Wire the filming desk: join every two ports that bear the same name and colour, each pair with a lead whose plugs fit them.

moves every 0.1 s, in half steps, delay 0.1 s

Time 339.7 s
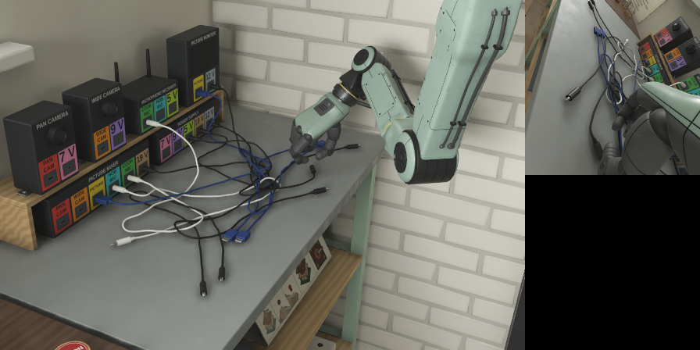C527 R536669594489597523410500456010t522535629i524577630m508552589r487549580e581629516

R502492493500572500500
R504492492502570499500
R504494492498570501500
R504494492491568503500
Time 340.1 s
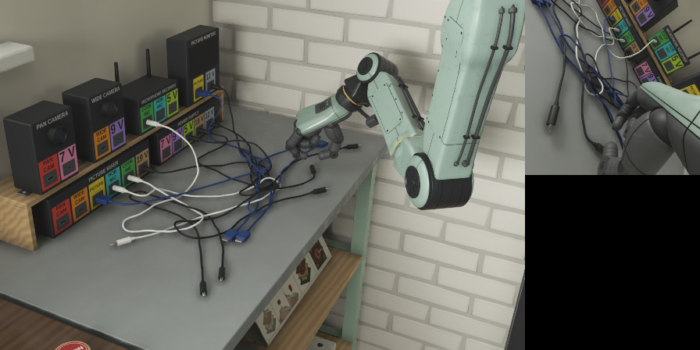C527 R537666593503597525400500509010t522536629i524577630m508552589r487549580e584632500

R504494492487566506500
R504496492484564509500
R504496492484564514500
R504496492484564516500
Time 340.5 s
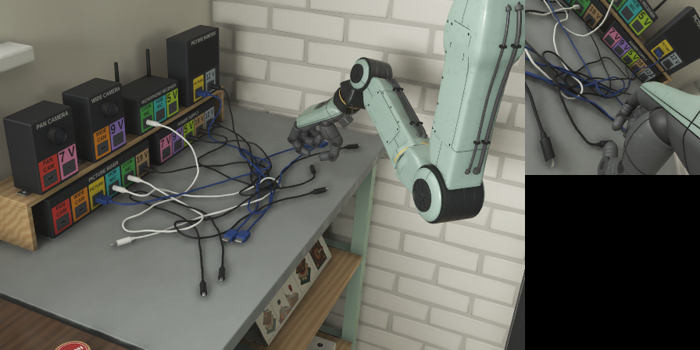C527 R538665591508599512418500557010t522536629i524577630m508552589r487549580e585632492

R504496492487564517500
R504496492487564519500
R504496492490564520500
R504498492494562521500
